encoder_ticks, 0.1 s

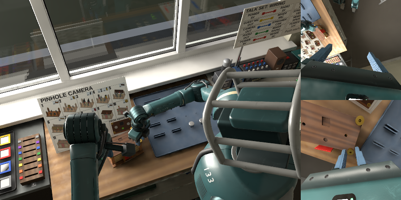R joints 36 44 -52 101 -127 91 59, 428 -237 100, 1 0 -100, -27 -96 0, 27. L joints 122 34 -79 93 -60 115 -112, 390 146 566, 0 0 -100, 0 100 0, 110. Torso joints 500. Base. Camera 171 393 1226, 19 -60 -77, -96 -28 -2
2456,2545,1454,3194,606,3085,2719,27,3431,2440,1147,3109,1368,3358,778,110,500,0,0,2048

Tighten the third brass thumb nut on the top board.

2492,2565,1403,3193,635,3056,2429,27,3431,2440,1147,3109,1368,3358,778,110,500,0,0,2048
